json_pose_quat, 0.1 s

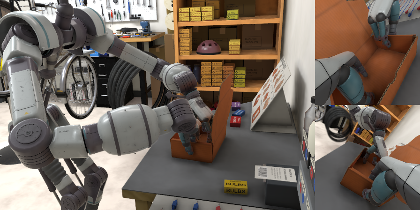R 696 -120 48, 2 20 -98, 3 98 20, 0, tips 23 45 151, 25 69 153, 9 57 79. L 696 44 23, 1 -1 -100, -87 50 -1, 32, tips 21 -23 152, 21 -95 154, 9 -54 92. Base. Camera 993 -1142 591, -36 87 -32, 93 37 -6
{"right": {"position": [0.696, -0.120, 0.048], "rotation": [0.010, 0.017, 0.995, 0.100], "gripper": 0.000, "thumb": [0.023, 0.045, 0.151], "index": [0.025, 0.069, 0.153], "middle": [0.009, 0.057, 0.079]}, "left": {"position": [0.696, 0.044, 0.023], "rotation": [0.001, -0.502, 0.865, -0.005], "gripper": 0.032, "thumb": [0.021, -0.023, 0.152], "index": [0.021, -0.095, 0.154], "middle": [0.009, -0.054, 0.092]}, "base": [0.000, 0.000, 0.000]}

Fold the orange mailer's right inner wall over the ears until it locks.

{"right": {"position": [0.697, -0.119, 0.025], "rotation": [0.002, 0.018, 0.997, 0.074], "thumb": [0.023, 0.052, 0.150], "index": [0.026, 0.065, 0.152], "middle": [0.009, 0.056, 0.078]}, "left": {"position": [0.696, 0.045, 0.006], "rotation": [-0.004, -0.500, 0.866, 0.002], "gripper": 0.036, "thumb": [0.022, -0.019, 0.153], "index": [0.022, -0.097, 0.154], "middle": [0.009, -0.054, 0.091]}}
